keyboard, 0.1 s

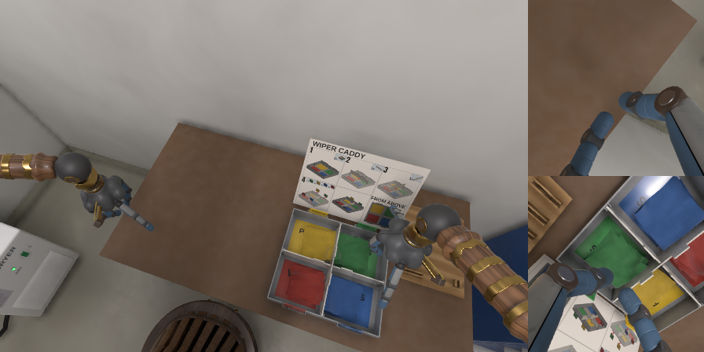R 370 851 196, 0 100 0, -95 0 31, 16, tips 0 -18 179, 146 0 158, 0 18 179, -146 0 158. L -501 922 372, 0 100 0, -53 0 -85, 16, tips 0 18 179, 146 0 158, 0 -18 179, -146 0 157. Base. Camera 1090, 0 88 48, 100 0 0

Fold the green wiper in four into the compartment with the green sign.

R> d5 r6 s5 L> x1
